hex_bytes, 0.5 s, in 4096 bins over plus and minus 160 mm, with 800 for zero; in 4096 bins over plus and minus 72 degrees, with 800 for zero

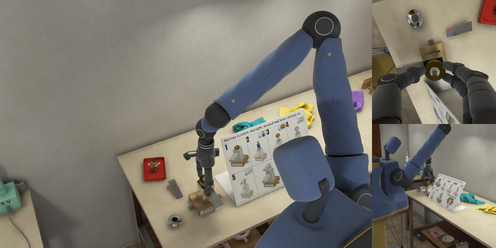R 54 1162 1051, 0 100 0, -17 0 99, 38, tips 0 -30 175, 15 29 177, -15 31 178. Camera 1316, -1 64 77, 100 2 0

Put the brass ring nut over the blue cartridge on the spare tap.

81C8107E67F87FAD2CD96800800800800800800800800800
